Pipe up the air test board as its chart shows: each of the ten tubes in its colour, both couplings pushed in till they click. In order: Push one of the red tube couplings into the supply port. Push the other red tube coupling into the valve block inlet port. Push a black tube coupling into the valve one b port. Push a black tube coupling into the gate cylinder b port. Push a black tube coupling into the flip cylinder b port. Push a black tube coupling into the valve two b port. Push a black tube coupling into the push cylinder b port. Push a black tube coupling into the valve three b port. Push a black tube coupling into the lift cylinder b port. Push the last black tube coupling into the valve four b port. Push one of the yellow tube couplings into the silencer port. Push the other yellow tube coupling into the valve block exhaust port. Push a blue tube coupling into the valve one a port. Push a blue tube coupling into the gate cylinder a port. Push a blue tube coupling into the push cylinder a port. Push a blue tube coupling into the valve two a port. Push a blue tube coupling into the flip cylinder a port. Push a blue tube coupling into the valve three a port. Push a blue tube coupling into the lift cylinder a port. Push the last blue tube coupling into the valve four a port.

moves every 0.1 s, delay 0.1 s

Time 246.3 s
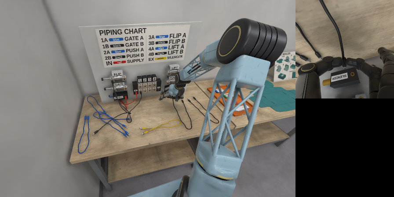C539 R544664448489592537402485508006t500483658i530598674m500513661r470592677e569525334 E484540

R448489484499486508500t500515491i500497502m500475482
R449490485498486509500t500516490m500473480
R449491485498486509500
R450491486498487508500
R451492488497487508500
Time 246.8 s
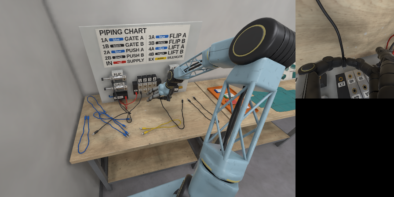C539 R516658439468590530405472484006t500483658i530594677m500513661r470594677e576527333 E484540

R458496497497489507500
R468501507498492505500
R477506517499495504500
R486508524t500513492i500499500m500477484r500499500
R493508524t500510495i500497501m500481488r500497501
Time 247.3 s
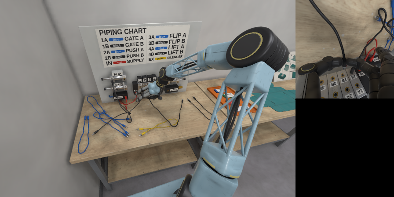C539 R498658441457588521411463472006t500483658i530594677m500513661r470594677e578536344 E484540

R495506520t500507496i500498501m500486491r500498501
R496504513500500500500t500508496i500500501m500485490r500501500
R499502507t500507496i500501500m500486491
Ri500501499
R500499500i500501499r500501499
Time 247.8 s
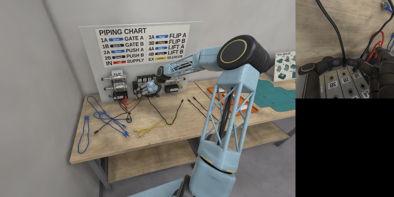C539 R496660449456588521412462472006t500483658i530593678m500512661r470593677e577540350 E484540

hold
hold
R499498503
R499495506499500501500
R500494508498499501500
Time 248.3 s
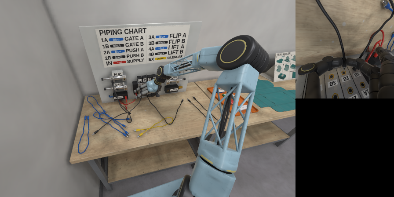C539 R496659451456587520412462472006t500483658i530594677m500512661r470594676e577541350 E484540

R501495508498499501500
R499497506
R498500504
hold
hold
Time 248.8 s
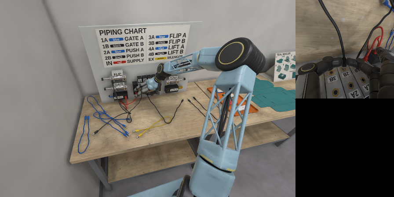C539 R495658453455587518413461472006t500483658i530594677m500512661r470594676e577543352 E484540

hold
hold
hold
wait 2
R499500502499500499500
R499500503498500498500
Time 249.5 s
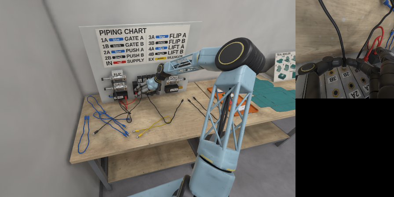C539 R495658454455588518412461472006t500483658i530594677m500512661r470594676e577543353 E484540

R498501503
R498501503
R499500503
R499500504
R499499505t500508496m500485490
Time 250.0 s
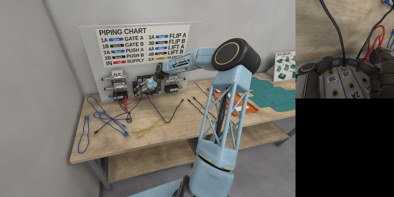C539 R495658455456588517412462472006t500483658i530594677m500512661r470594676e575544354 E484540

R499498506500500500500t500510495i500501500m500482488
Rt500511494m500480486
Rt500513492m500477484
Rt500515491m500475482
Rt500516490m500473480
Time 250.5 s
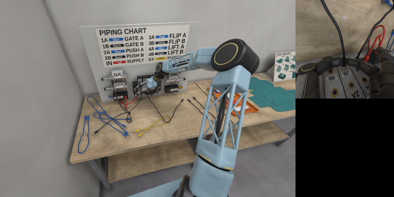C539 R494658456456588516412462471006t500483658i530595677m500512660r470594676e575544355 E484540

hold
R499499505
R499498506t500512493m500479486
R500498505498501500500t500504498m500492496
R500499503498501500500t500499500m500500501
R499501500501501501500m500501500
R498503497505502502500m500500499
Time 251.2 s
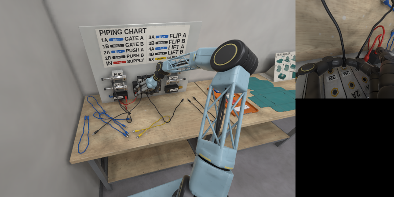C539 R495658456456589515413461471007t500482658i530595677m500513661r470594676e576545355 E484540

R497505494507503502500m500500499
R497504493507502502500t500498500m500502500
R498503495504501502500t500495500m500504500
Rt500495500
Rt500495500
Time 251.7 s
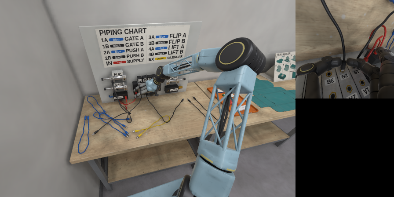C539 R494660454453585524413461469013t500479658i530595677m500516660r470594676e578543352 E484540

Rt500503500i500530480m500497500r500531481
Rt500507500m500495500
Rm500495500
Rt500502500m500494500
Rt500499500m500494500
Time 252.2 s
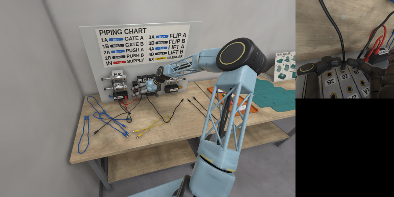C539 R494660454453585524413461469008t500482658i530623658m500513661r470623658e578543352 E484540

Rt500505497i500498502m500490494r500498502
Rt500513492i500494505m500482487r500494505
Rt500518489i500493506m500476481r500493506
Rt500518490i500492506m500475482r500492506
Ri500492506r500492506
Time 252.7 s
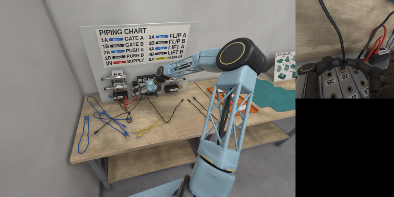C539 R494660454453585524413461469003t500483657i530619662m500510659r470619662e578543352 E484540

Ri500492506r500492506
Rt500517490i500492505r500492505
Ri500492505m500474482r500492505
Ri500492505r500492505
Ri500492505r500492505
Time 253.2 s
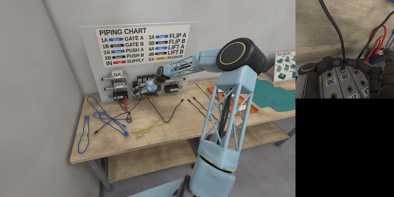C539 R494660454453585524413461469003t500483657i530607670m500510659r470607670e578543352 E484540

Ri500492504
R499498500i500493503r500496502
R499497502
R499497503i500496502
R499497504r500499500
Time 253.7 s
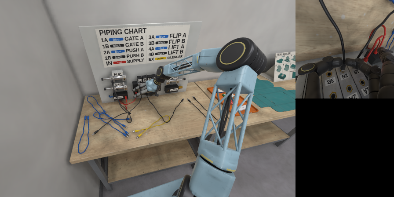C539 R494659454453585524413461469003t500483657i530597675m500510659r470599675e578543352 E484540

R498498505
R498498506r500498501
R498499507r500497501
R498499508
R498500508
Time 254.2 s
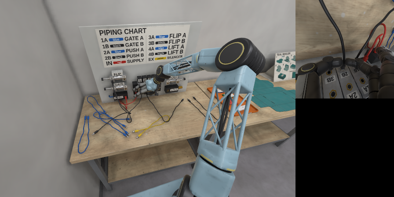C539 R493659456453585524413461470003t500483657i530594676m500510659r470596676e577544353 E484540

R498499507
R498499507
hold
hold
R498499506t500515491i500502499m500476484r500501500
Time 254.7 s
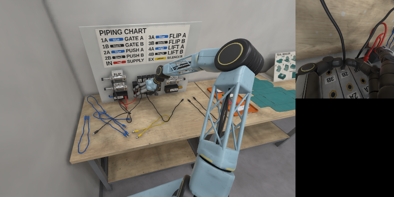C539 R493659456453585524413461469003t500484657i530594676m500510659r470596676e577544354 E484540

R499499505t500511495i500513493m500485491r500506497
R499499503t500501499i500521487m500501498r500521488
R499499501t500493501i500526483m500511500r500525484
R500498498t500489502i500519487m500514500r500521485
R501497494t500489502i500512491m500515501r500509492
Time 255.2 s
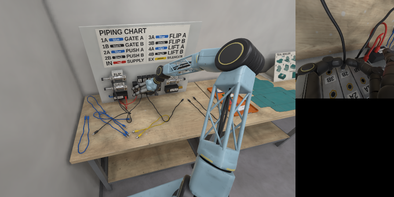C539 R493659456453585524413461469011t500481657i530617663m500515659r470617664e578543352 E484540

R503495487t500493501m500507501r500505495
R505490482t500498499m500501500
R508483476501500499500t500501499m500498500
R512480474
R521482479501502498500
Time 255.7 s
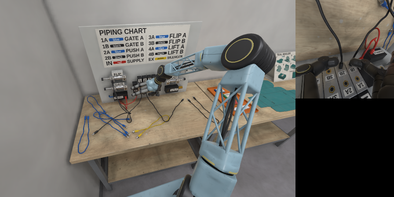C539 R496653446454585525413462469027t500473657i530625657m500524660r470624657e580535342 E484540

R531486488501503497500
R541492499501504496500
R549498508502505495500
R552502513502505494500
R552502514503505493500
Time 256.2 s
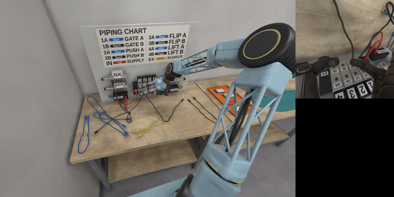C539 R517649444462587531408470474026t500474658i530625657m500524660r470625657e583529331 E484540

R552501514503506493500
R553501514503506493500
R553502514502506493500
R553503514502506493500
R552503514503506493500
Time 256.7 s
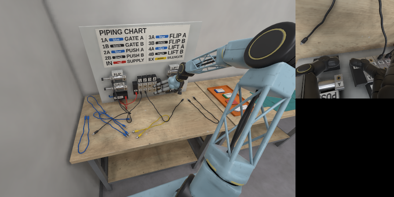C539 R546650453476589539403482483026t500474658i530625657m500524660r470625657e585528329 E484540

R551504514502506492500
R546509514502505493500
R538515515502505494500
R527520514
R514523513501502497500
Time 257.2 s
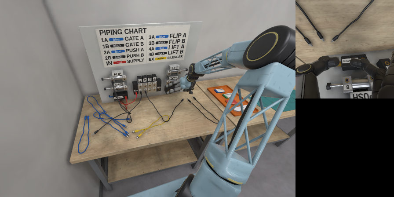C539 R571655461490590543401493492026t500474658i530625657m500524660r470625657e586532334 E484540

R506521509
R500515506
R499508502
hold
hold
